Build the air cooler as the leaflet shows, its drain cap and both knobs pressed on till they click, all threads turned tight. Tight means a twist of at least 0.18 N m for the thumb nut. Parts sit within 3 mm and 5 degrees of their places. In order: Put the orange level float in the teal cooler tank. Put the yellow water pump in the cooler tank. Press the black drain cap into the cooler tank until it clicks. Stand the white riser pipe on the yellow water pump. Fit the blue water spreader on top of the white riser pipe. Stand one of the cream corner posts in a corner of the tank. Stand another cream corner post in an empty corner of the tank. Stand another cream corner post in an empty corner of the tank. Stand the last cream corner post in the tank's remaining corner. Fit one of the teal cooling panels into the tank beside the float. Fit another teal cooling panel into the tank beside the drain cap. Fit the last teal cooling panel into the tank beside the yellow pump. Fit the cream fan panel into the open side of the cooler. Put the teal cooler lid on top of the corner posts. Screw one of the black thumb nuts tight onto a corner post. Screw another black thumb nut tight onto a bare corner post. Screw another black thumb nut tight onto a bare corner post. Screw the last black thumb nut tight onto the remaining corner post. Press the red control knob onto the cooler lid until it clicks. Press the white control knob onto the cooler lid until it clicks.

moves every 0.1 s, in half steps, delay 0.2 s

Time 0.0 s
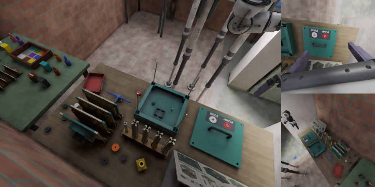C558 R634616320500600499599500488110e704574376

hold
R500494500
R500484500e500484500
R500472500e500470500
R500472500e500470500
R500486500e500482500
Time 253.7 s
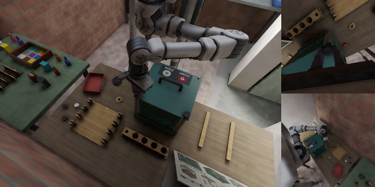C558 R499628329500600499447501585026e585583356

R501504501500622500500
R501504501501622499500e500496500
R501504501501622499500e501494501
R500504500500622500500
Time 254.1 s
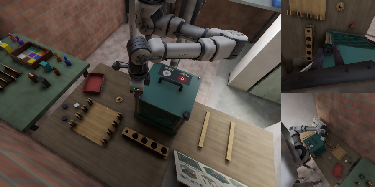C558 R499628329500600499531501595026e585583356

R500504500500624500500e500504500
R500504500500624500500e499492501
R500504500500622500500
R500504500500622500500e501514499
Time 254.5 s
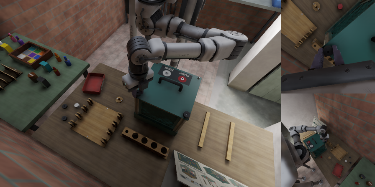C558 R499628329500600499593501536026e585582357

R500504500500622500500e503496503
R500504500500622500500
R500504500500622500500
R500504500500614500500
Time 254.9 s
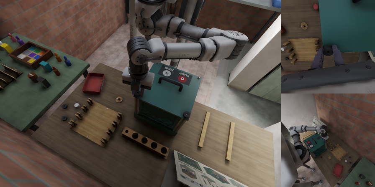C558 R499629329500600499582500443026e585583356

R500504500500574500500
R500504500500530500500
hold
hold
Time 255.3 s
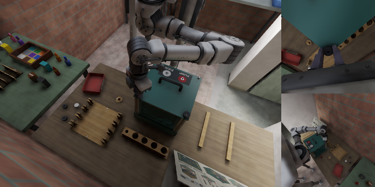C558 R499629329500600499550500413026e584588355

R500500500
hold
hold
hold
R500500500500500500512
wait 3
R500500500500496500500
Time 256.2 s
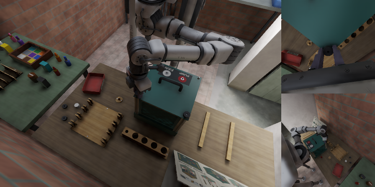C558 R499629329500600500550500413030e584588355

R500502500500460500500
R500502500500414500500
R499502499500388500500
R499500499500380500500
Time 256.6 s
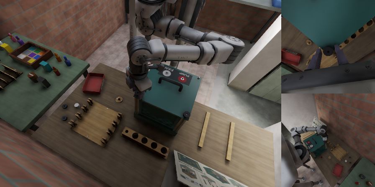C558 R499629329500600499565500424038e585586356

R500500500500378500500
R501500501500378500500
R500500500500378500500
R500500500500378500500
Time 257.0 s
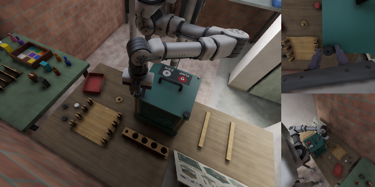C558 R499629329500600499599500511038e585579358

R500500500500380500500
R500500500500380500500
R500500500500378500500
R500500500500378500500
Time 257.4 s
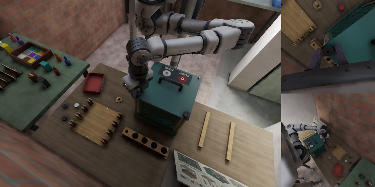C558 R499629329500600499564500577038e584570360

R500500500500378500500
R500500500499380501500e497478508
R500500500499380501500e500492506
R500500500500378500500e499496501
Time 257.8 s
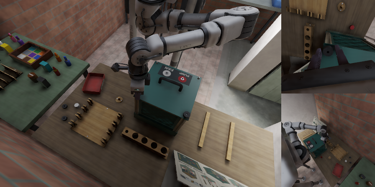C558 R499629329501600499482501598038e583562362

R500500500500378500500e500502500
R499500501500378500500e501504499
R500500500500378500500e501506499
R500500500500380500500e499492501
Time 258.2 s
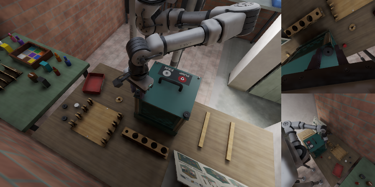C558 R499629329500600499413500550038e583563362

R500500500500380500500e501504499
R500500500500378500500e499494501
R500500500500378500500e500504500
R500500500500382500484e499496501
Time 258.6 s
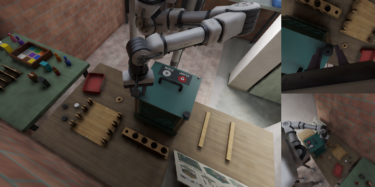C558 R499629329500600500406500465038e583562362

R500500500500418500500
R500500500500464500500
hold
hold
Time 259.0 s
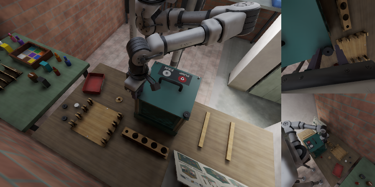C558 R499629329500600499450499414037e583561363

R500500500500500500500
hold
R500500500500500500494
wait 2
R500500500500548500500
R500500500500598500500e508542488
R500500500500622500500
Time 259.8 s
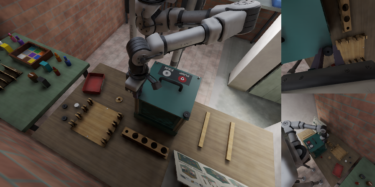C558 R499629329500600499448499414026e583562362

R500500500500622500500
R500500500500622500500
R500500500500622500500
R500500500500622500500
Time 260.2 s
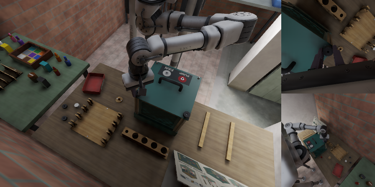C558 R499629329500600500400500494026e585572359

R500500500500622500500e499544487
R500500500500622500500
R500500500500624500500
R500500500500624500500
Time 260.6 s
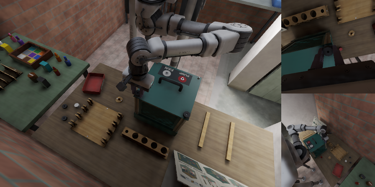C558 R499629329500600500424500565026e585580357

R500500500500622500500e500500500
R500500500500622500500
R500500500500622500500e501512499
R500498500500622500500e499492501
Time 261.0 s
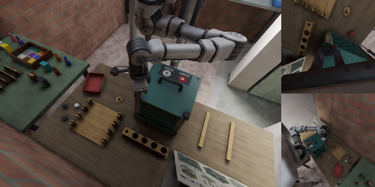C558 R499629329500600499502501600026e585583356

R499498501500622500500e499488501
R499498501500624500500e499502499
R500498500501624501500e500494503
R500498500501622501500
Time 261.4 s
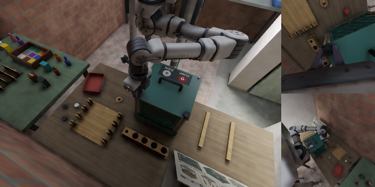C558 R499629329500600499585500553026e585583356

R500498500500622500500e500512497
R500498500500622500500e501494501
R500498500500622500500e501494501
R500498500500624500500
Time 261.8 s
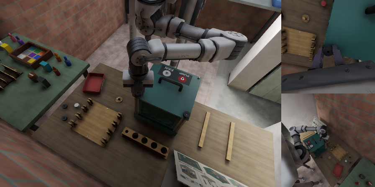C558 R499629329500600499595500468026e585583356

R500498500500616500512
R500498500500574500500
R500498500500530500500
hold
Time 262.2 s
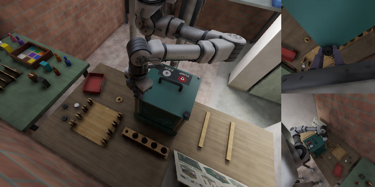C558 R499629329500600499550500414026e584587355

hold
hold
hold
hold
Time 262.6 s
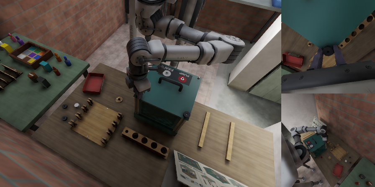C558 R499629329500600499545499411038e584587355

hold
R500502500500450500500
R501502501500402500500
R501500501500380500500
R500500500500378500500
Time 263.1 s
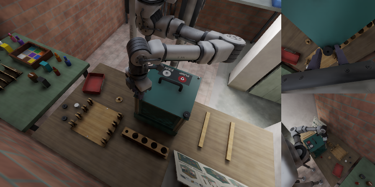C558 R499629329500600499572500431038e585585356

R500500500500378500500
R500500500500378500500e500456511
R500500500500378500500
R500500500500378500500
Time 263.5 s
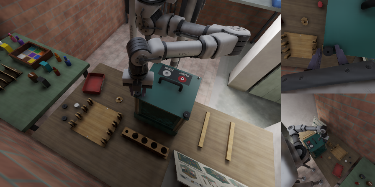C558 R499629329500600499599500511038e585577358

R500500500500378500500
R500500500500376500500
R500498500500376500500
R500500500500378500500
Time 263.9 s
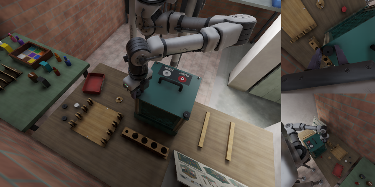C558 R499629329500600499554500584038e584568360

R500500500499378501500e497480508
R500500500499378501500e498492504
R500500500500378500500e503508497
R500500500500378500500e501504499
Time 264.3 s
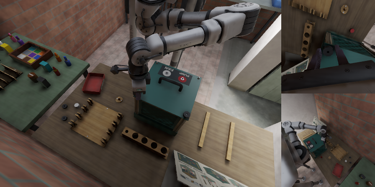C558 R499629329500600499470501595038e583562362

R499500501500378500500e500500500
R500500500500378500500e499498501
R500500500500376500500e497492503
R500500500500376500500e500502500
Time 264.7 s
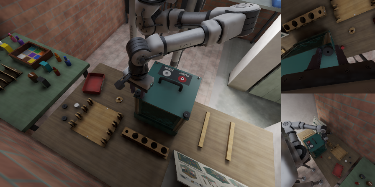C558 R499629329500600499407500537038e583563362

R500500500500378500500e500498500
R500500500500378500500e500506497
R500500500500378500500e499494501
R500500500500386500484e500508497
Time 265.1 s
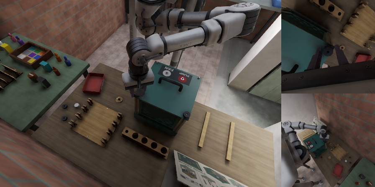C558 R499629329500600500418499442038e583562362

R500500500500426500500e502514496
R500500500500470500500
hold
hold
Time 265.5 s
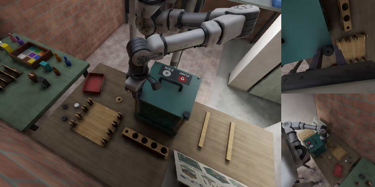C558 R499629329499600499451499413027e584564362

hold
R500498500500500500493
hold
R500498500500500500504
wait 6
R500498500500550500500
R500498500500598500500e505540487
R500496500500620500500
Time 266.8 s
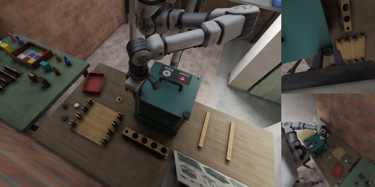C558 R499629329500600499441499420027e584565362

R500496500500622500500
R500496500500624500500
R500496500500624500500
R500496500500622500500
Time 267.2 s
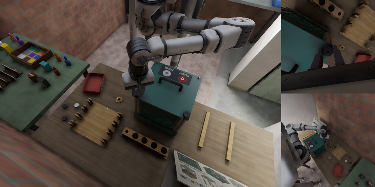C558 R499629329500600500400500494027e585574359

R500496500500622500500
R500496500500624500500
R499496499500624500500
R499496499500622500500e501502499
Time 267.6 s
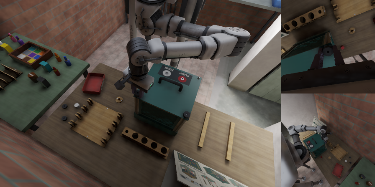C558 R499629329500600500441500581027e585582357

R500496500500622500500
R500496500500622500500e501496501
R499496501500624500500e499488501
R499496501500624500500
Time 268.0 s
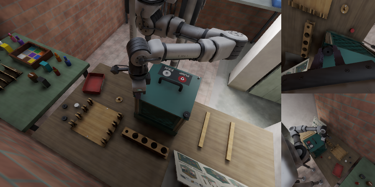C558 R499629329500600499514501599027e585584356

R499496501501622501500e497508497
R499496501501622501500e503494503
R499496501500624500500
R499496501500624500500e500510497
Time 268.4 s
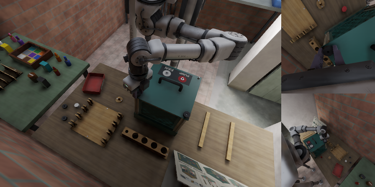C558 R499629329500600499585500553027e585583356

R499496501500622500500e497490500
R499496501500622500500
R500496500500624500500
R500496500500624500500e496526493
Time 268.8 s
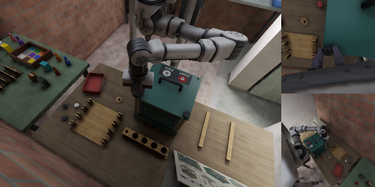C558 R499629329500600499595500468027e585584356

R500496500500614500511
R500496500500574500500
R500496500500530500500
hold
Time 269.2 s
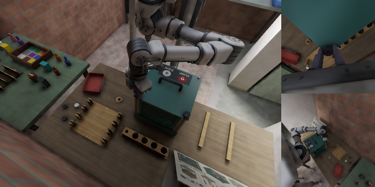C558 R499629329500600499547499412032e584589355

hold
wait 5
R501502501
hold
hold
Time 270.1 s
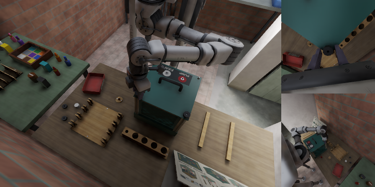C558 R499629329500600499545499411038e584589355

hold
R500500500500452500500
R500500500500402500500
R500500500500378500500
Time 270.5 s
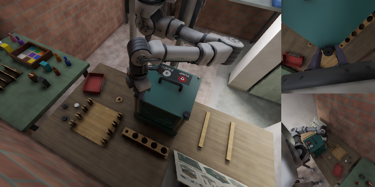C558 R499629329500600499555500416038e584588355

R500500500500378500500
R499500499500378500500
R500500500500378500500
R500500500500376500500
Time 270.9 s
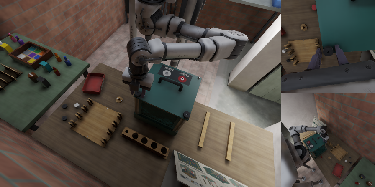C558 R499629329500600499599500489038e585581357

R500500500500376500500
R500500500500378500500
R500500500500378500500
R500498500500378500500
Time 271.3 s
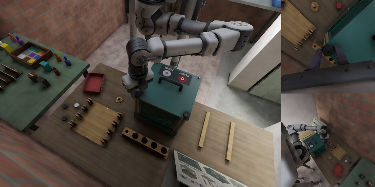C558 R499629329501600499572500570038e585573359

R500498500499378501500
R500500500499378501500
R500500500500376500500
R500500500500376500500e498488504
